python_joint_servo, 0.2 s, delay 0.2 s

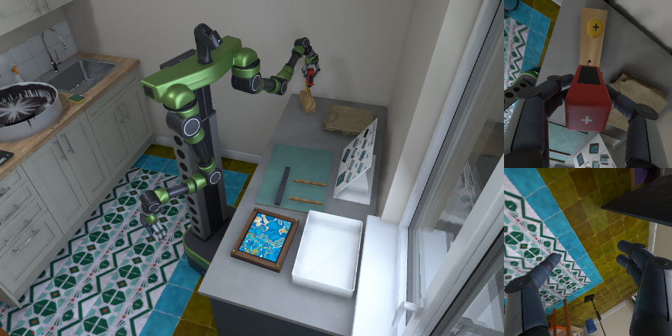R joints 100 -20 125 -20 -95 -100, 43 -495 -3, 32 -13 -94, 95 1 32, 84, tips 0 -51 146, 12 50 147, -12 50 147. L joints 96 54 65 30 -92 136, 68 912 258, -1 0 -100, 73 69 0, 35, tips 0 26 144, 12 -27 146, -12 -27 146. Torso joints 599. Base. Camera 1133 -1055 1443, -47 57 -67, 79 61 -3
right.servo_j([1.738, -0.341, 2.177, -0.352, -1.660, -1.741])
right.gripper.move(0.084)
right.move_thumb(0.000, -0.051, 0.146)
right.move_index(0.012, 0.050, 0.147)
right.move_middle(-0.012, 0.050, 0.147)
left.servo_j([1.668, 0.939, 1.139, 0.529, -1.597, 2.375])
left.gripper.move(0.035)
left.move_thumb(0.000, 0.026, 0.144)
left.move_index(0.012, -0.027, 0.146)
left.move_middle(-0.012, -0.027, 0.146)
torso.move(0.599)
base.move(0.000, 0.000, 0.000)

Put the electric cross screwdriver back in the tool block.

right.servo_j([1.738, -0.340, 2.176, -0.351, -1.660, -1.742])
right.move_index(0.012, 0.051, 0.147)
left.servo_j([1.663, 0.924, 1.078, 0.532, -1.537, 2.355])
left.gripper.move(0.020)
left.move_thumb(0.000, -0.002, 0.133)
left.move_index(0.012, -0.001, 0.138)
left.move_middle(-0.012, 0.000, 0.136)
